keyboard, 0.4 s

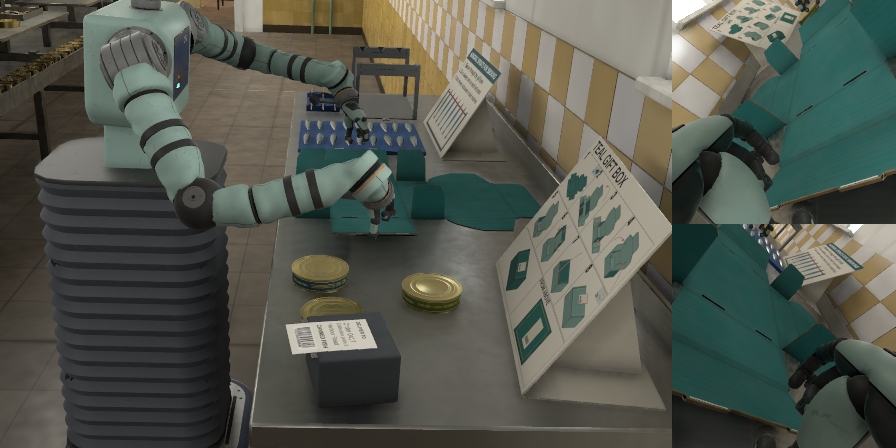R 107 565 1339, 9 97 21, 40 -23 89, 30, tips 14 10 91, 13 69 92, 5 36 62. L 75 564 1894, 12 97 -19, -51 23 83, 29, tips 14 -11 91, 13 -69 91, 5 -36 63. Base. Camera 610, 1 39 92, 100 -3 0

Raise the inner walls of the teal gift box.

R> d2 f17 i2 l1 L> d3 f18 s3 k2 l1
